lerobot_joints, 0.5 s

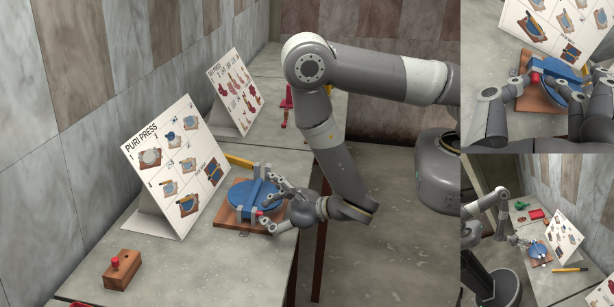R joints -17 71 -1 138 63 -111 109, 527 -3 70, 89 -22 -40, 0 -88 48, 28, tips 0 -27 175, 30 106 171, 0 25 178, -30 106 171. Torso joints 919. Base. Camera 284 984 784, 30 -84 -46, -94 -33 -1
{"j1.pos": -16.8, "j2.pos": 70.6, "j3.pos": -1.5, "j4.pos": 137.6, "j5.pos": 62.5, "j6.pos": -110.7, "j7.pos": 109.4, "grip.pos": 18, "thumb_x.pos": 0.0, "thumb_y.pos": -26.7, "thumb_z.pos": 175.2, "index_x.pos": 30.3, "index_y.pos": 105.6, "index_z.pos": 170.7, "middle_x.pos": 0.0, "middle_y.pos": 24.5, "middle_z.pos": 177.8, "ring_x.pos": -30.3, "ring_y.pos": 105.6, "ring_z.pos": 170.7, "t1.pos": 918.5, "forward.pos": 0.0, "left.pos": 0.0, "turn_left.pos": 0.0}

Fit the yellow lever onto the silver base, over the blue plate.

{"j1.pos": -12.1, "j2.pos": 55.9, "j3.pos": -2.2, "j4.pos": 139.4, "j5.pos": 58.2, "j6.pos": -88.3, "j7.pos": 91.6, "grip.pos": 21, "thumb_x.pos": 0.0, "thumb_y.pos": -29.4, "thumb_z.pos": 175.1, "index_x.pos": 30.3, "index_y.pos": 124.5, "index_z.pos": 157.6, "middle_x.pos": 0.0, "middle_y.pos": 27.2, "middle_z.pos": 177.8, "ring_x.pos": -30.3, "ring_y.pos": 124.5, "ring_z.pos": 157.6, "t1.pos": 918.4, "forward.pos": 0.0, "left.pos": 0.0, "turn_left.pos": 0.0}
